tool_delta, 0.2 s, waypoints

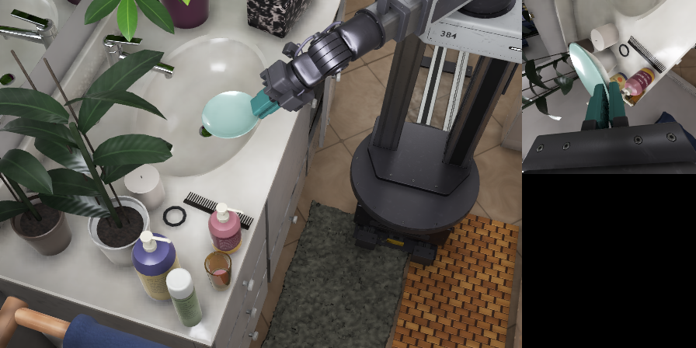R -23 986 791, -73 67 -14, 67 74 10, 6. Base. Camera 1257, -2 84 54, 100 2 0

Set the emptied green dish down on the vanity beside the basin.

R500503503500500500494 B500500500
